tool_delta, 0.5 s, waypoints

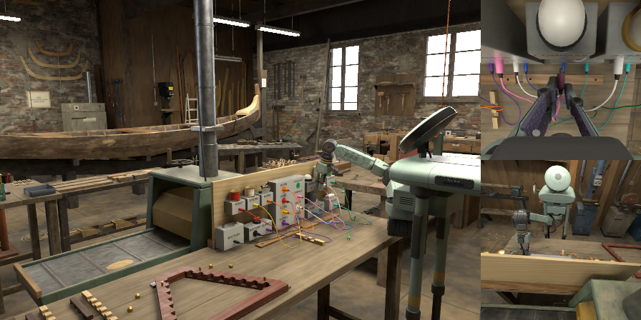R 444 490 2039, -17 97 17, 73 0 69, 13. Base. Camera 698, 0 16 99, 100 2 0

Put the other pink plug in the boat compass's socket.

R519500505500500500495 B500500500
